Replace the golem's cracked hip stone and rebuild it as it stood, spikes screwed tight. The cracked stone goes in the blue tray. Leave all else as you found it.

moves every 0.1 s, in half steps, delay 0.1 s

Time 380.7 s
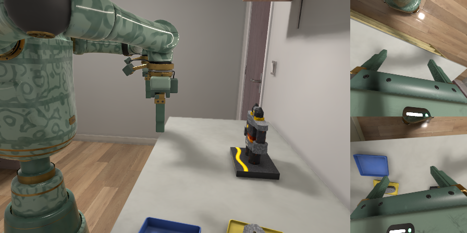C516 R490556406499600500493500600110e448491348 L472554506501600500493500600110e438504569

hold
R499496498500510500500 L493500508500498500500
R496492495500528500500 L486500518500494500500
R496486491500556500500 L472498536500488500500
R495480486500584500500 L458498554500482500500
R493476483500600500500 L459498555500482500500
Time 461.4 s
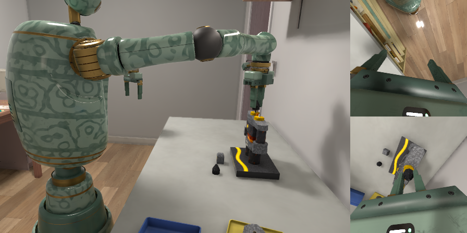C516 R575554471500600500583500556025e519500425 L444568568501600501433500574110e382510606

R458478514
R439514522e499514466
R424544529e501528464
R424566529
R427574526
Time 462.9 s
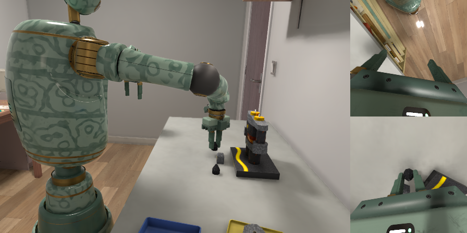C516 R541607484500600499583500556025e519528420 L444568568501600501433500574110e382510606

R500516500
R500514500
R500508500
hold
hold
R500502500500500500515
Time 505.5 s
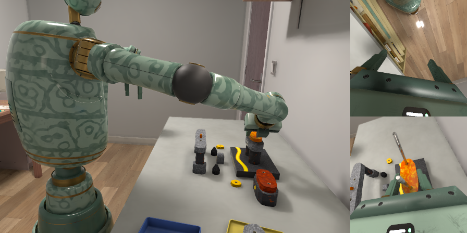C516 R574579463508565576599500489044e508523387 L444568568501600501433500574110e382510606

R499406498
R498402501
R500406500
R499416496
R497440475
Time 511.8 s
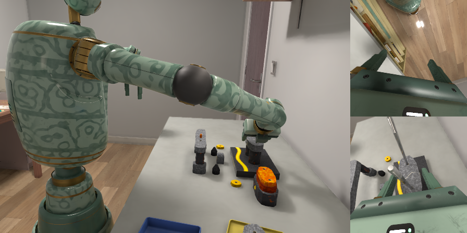C516 R574587463508564576599500489068e509527390 L444568568501600501433500574110e382510606

hold
hold
R499498498498500501482
hold
R500498500500500500500
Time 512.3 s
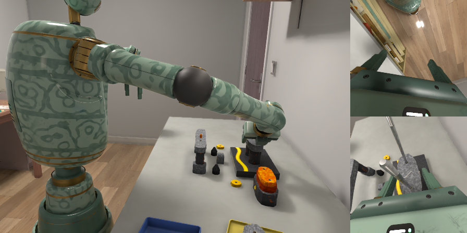C516 R574588463508564576599500489062e510527390 L444568568501600501433500574110e382510606

R498498501
hold
R498498501501502502494
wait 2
R498480501
R498456501
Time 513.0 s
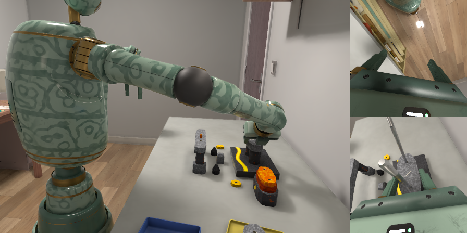C516 R574587463508565576599500490055e510526390 L444568568501600501433500574110e382510606

R500420500
R500392500e493454478
R500378500
R500380500
R500390500
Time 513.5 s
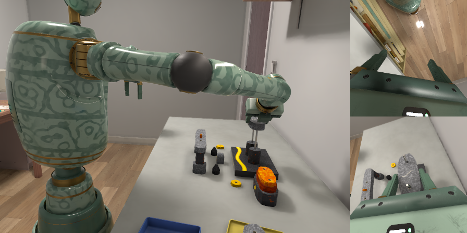C516 R574562463508565576599501489054e508516385 L444568568501600501433500574110e382510606

R496406495
R483442473
R468476449
R452502426500502500500
R443516413
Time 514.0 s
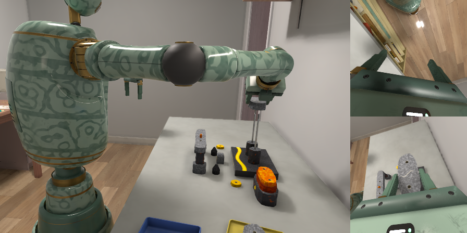C516 R570549456509564576599500488054e504513380 L444568568501600500433500574110e382510606

R438524406500502500500
R438528406500502500500
R438530406
R437532408500502500500
R438532409e419508455
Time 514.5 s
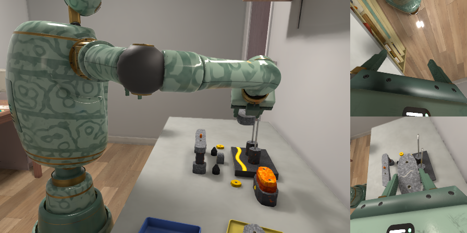C516 R552557430512564576599499485054e480515359 L444568568501600500433500574110e382510606

R439532408e420512462
R439534408500502503500
R439536408
R439536408500502500500
R439534408500502500500e431502484
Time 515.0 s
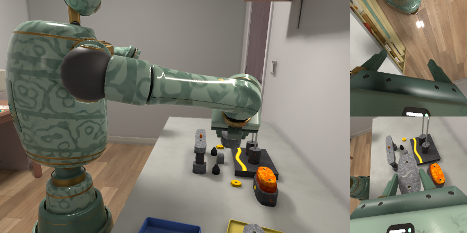C516 R536566406513564576599500483054e459517352 L444568568501600500433500574110e382510606

R441534410500502500500e432506488
R442536408500502500500e440504492
R442538408498502501500e449502495
R442536408498502501500
R441536410500502500500
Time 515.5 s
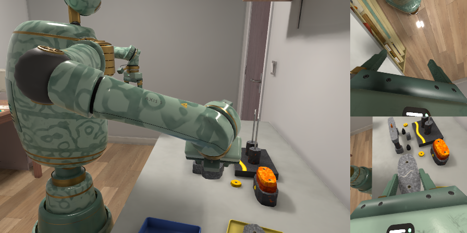C516 R522574385514564575598500481054e447518350 L444568568501600501433500574110e382510606

R441538410500502500500
R441538410500502500500
R441538410498502501500
R442538411498502501500e493514500
R445538416498502501500
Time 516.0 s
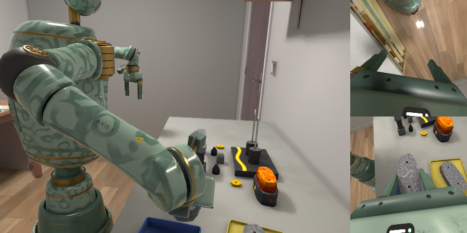C516 R505585359516564575598500479054e439519350 L444568568501600500433500574110e382510606

R457534432500502500500
R471524454
R488512477
hold
R500500500
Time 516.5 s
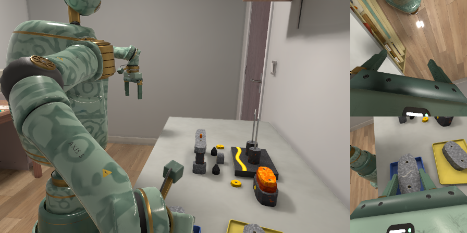C516 R498590349517564575598500478054e441521350 L444568568501600501433500574110e382510606

hold
hold
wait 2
R490520503500502500500
R482544506
R484566505
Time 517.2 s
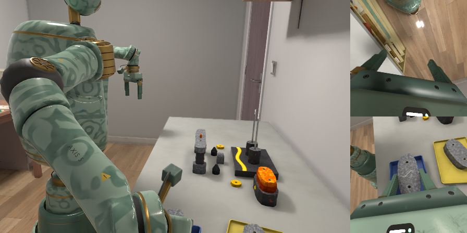C516 R497594349517564575597500477054e440522350 L444568568501600501433500574110e382510606

R491576502e514558509
R497558500e508552511
R498530501e500534507
R497510500e498512504
Re500502500
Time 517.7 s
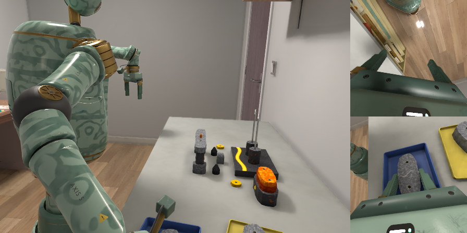C516 R495606350518563576597500477054e442534352 L444568568501600500433500574110e382510606

hold
hold
R497508500497500500515
hold
hold
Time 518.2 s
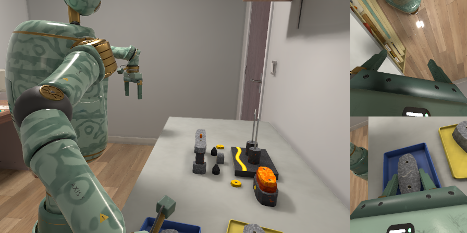C516 R495607350517564575597501477069e442534352 L444568568501600500433500574110e382510606

hold
R500494500
R500474500
R500452500
R497438500
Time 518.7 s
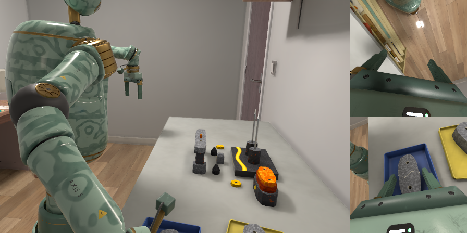C516 R495603350518564575597500477069e440531351 L444568568501600501433500574110e382510606

R498442501
R500462500500500500500
hold
hold
hold
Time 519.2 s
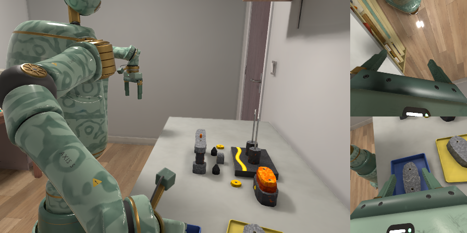C516 R495594350518564574597500477069e437525350 L444568568501600501433500574110e382510606

hold
hold
B497497500
B492491500
B487484500
B483478501
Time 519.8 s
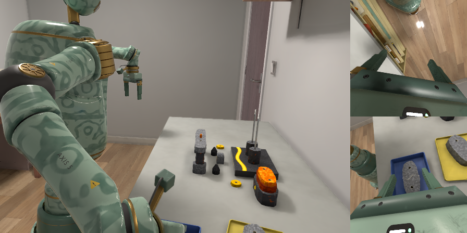C516 R494594346518564574597500477069e437525346 L444568564501600500433500574110e382510602

B479474501
B476471501
B474469500
B473468500
B474469500
